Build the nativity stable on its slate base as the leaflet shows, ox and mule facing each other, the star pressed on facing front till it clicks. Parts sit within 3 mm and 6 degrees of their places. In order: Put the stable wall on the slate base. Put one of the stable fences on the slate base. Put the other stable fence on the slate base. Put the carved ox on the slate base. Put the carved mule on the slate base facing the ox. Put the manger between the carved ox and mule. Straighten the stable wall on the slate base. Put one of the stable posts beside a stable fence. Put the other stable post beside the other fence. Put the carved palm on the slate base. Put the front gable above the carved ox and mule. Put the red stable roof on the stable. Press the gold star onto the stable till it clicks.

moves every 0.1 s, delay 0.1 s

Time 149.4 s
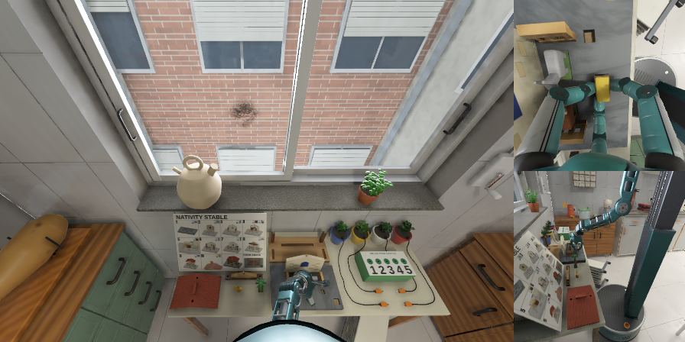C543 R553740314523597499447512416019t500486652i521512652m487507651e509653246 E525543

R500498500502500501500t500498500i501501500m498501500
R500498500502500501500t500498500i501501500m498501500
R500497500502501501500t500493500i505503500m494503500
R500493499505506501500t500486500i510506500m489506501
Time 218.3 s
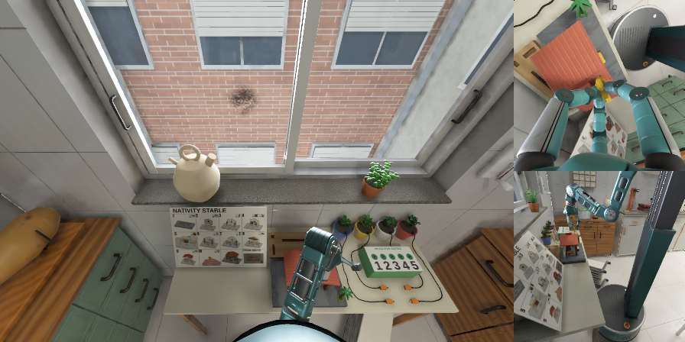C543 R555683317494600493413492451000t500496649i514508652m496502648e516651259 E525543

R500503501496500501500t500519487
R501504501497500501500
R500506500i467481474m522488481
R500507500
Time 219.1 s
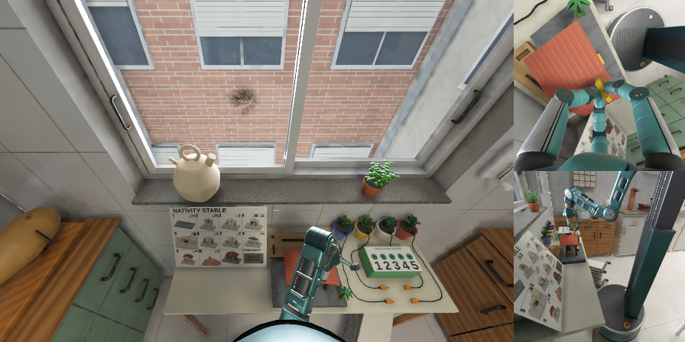C543 R555687318493599489414488451000t500496649i514508652m497502648e516651260 E525543

hold
hold
R500505500499499499500
R499508501498498499500
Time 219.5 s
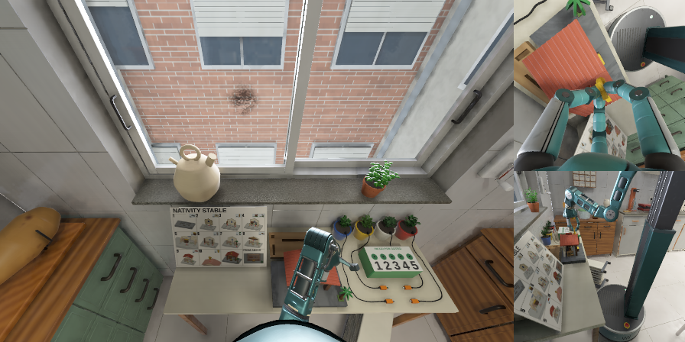C543 R555687318493599489413489451000t500496649i514508652m496502648e516651260 E525543

R499510500
R500512499
R500512499
R500512499
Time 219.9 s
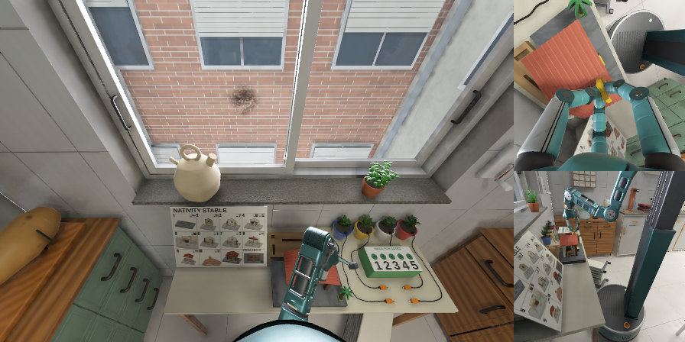C543 R556689319495599488414489450000t500497648i514508652m497502647e517651261 E525543

hold
R500509499
R499505499
R499501499
R500497500500500500500
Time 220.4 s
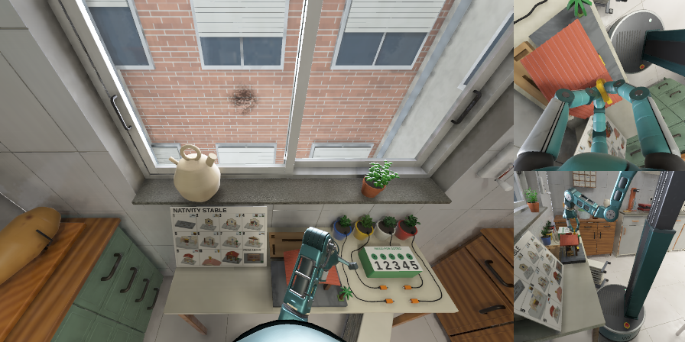C543 R555689318495599488414489450000t500497648i514508652m497502647e516651261 E525543

R500495500
R500495500
hold
hold
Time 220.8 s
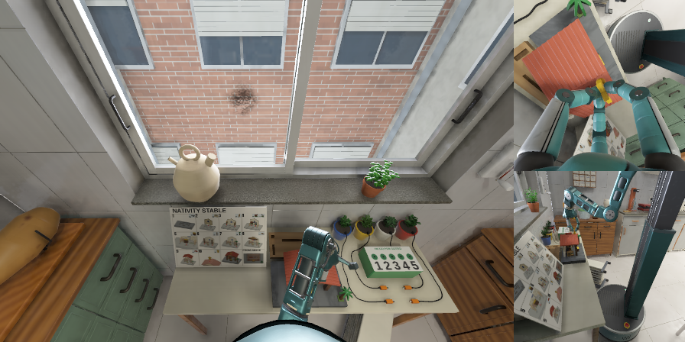C543 R555687317494599487414489450000t500497649i514508652m497502648e516651260 E525543

hold
hold
hold
hold
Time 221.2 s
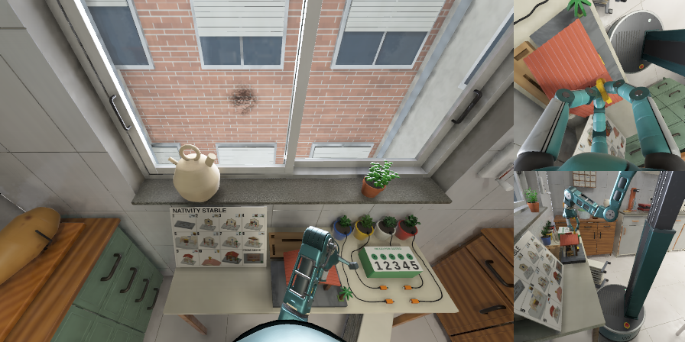C543 R555687318494599488414489450000t500497649i514508652m497502648e516651260 E525543

hold
hold
hold
R500499500
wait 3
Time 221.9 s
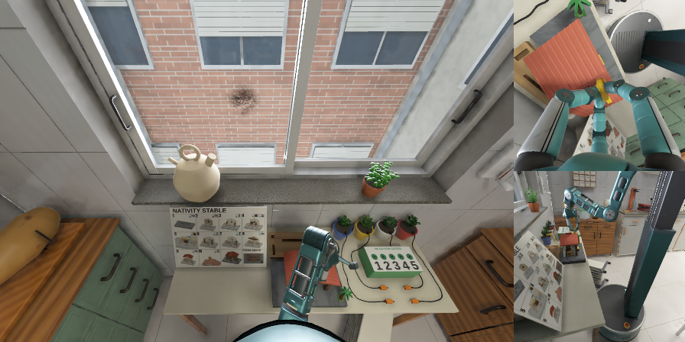C543 R555687318495599488414489450000t500497649i514508652m497502648e516651260 E525543

hold
hold
hold
hold
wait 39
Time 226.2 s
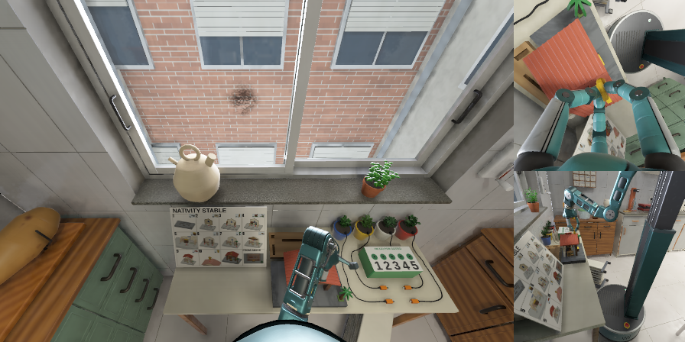C543 R555687318494599488414489450000t500497649i514508652m497502648e516651260 E525543

hold
hold
hold
hold
hold
hold
Ri467481473
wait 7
R500502500t500515490i472484480m518490485
R500504500t500506497i488493494m507496495
Rt500499500i500500501m499500500
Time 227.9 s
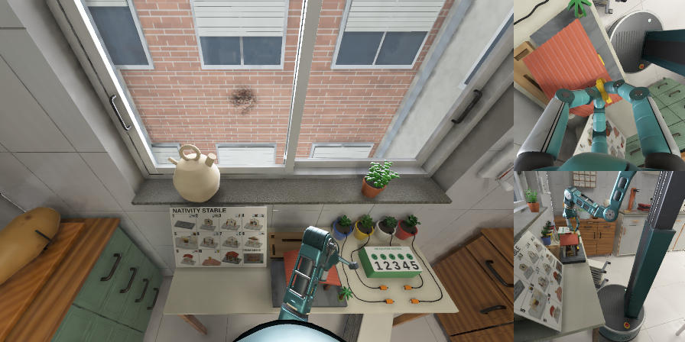C543 R555688318495599488414489450000t500497649i514508652m497502648e516651260 E525543

R500500500501500499500i501500500
R500499501t500498499i501500499m499501500
R498499501502499499500t500498500i501500499m498501500
R491499500507497497500t500495500i503502499m496502500
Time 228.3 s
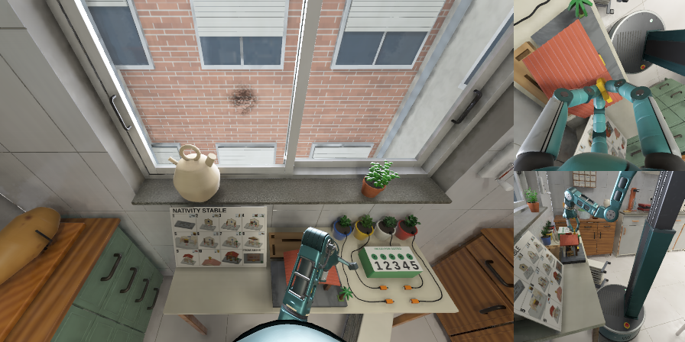C543 R555688318495599489414490450005t500493650i517510653m494503649e516651260 E525543

R484500499511495495500t500486501i509505499m488507502
R478500499514493494500t500481502i513508499m483510503
R476500499515492494500t500477502i515509500m479512503
R473500499515492494500t500479501i516509500m480512502
